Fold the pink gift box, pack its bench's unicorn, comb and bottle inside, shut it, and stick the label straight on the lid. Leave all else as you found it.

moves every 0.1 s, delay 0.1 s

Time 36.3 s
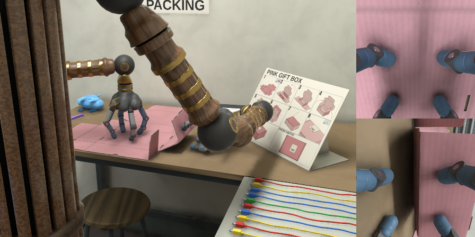C519 R513644630414540531497435576090t500445678i554500678m500555678r445501679e528600517 L447652654499600500410499457085t500554679i552501678m500449677r448500678e347580627

R481494507
R483490506499500499500
R485486505499500498500i499500500
R485484505499500495500e501500497
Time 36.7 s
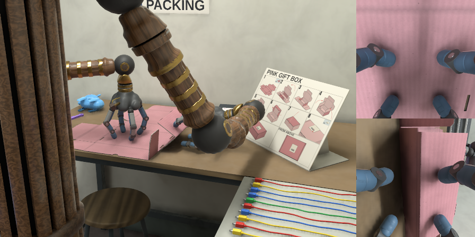C519 R506641633413538531499435576089t500445678i555500679m500555679r445500679e524602517 L447652654499600500410499457085t500554679i552501678m500449677r448500678e347580627

R484484505498500494500
R483485506497500493500
R481487507497500491500
R478489508496500490500t500501501
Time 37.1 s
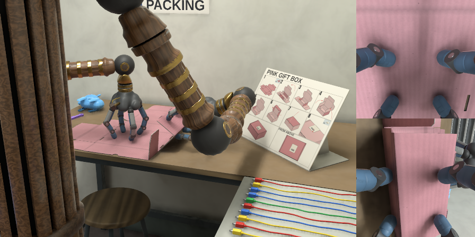C519 R500635635416546530494437578090t500445678i555500679m500555679r445500679e524602516 L447652654499600500410499457085t500554679i552501678m500449677r448500678e347580627

R476491508495500489500
R475493509496500487500r502501501
R475496509496500487500
R474498509495500488500e509493515
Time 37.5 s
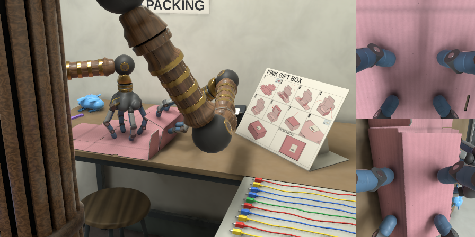C519 R491631638426562527483444581090t500445679i555500679m500555679r444499679e525601518 L447652654499600500410499457085t500554679i552501678m500449677r448500678e347580627

R476500509496500489500r502502500e510492516
R485500506498500493500r503502499e505495511
R494500502
hold
